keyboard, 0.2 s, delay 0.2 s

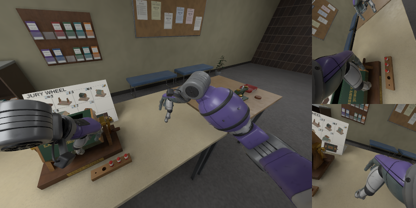R 35 327 389, -25 97 -7, -28 0 96, 48, tips 15 4 125, 15 91 125, 6 44 74, -10 41 66. L -233 330 226, -33 94 4, -38 -9 -92, 28, tips 15 -17 124, 15 -76 126, 7 -44 74, -10 -40 66. Base. Head -15 35. Camera 1349, 0 57 82, 100 0 0

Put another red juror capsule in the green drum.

R> x1 L> d12 f45 w10 i3 q8 j4 x1
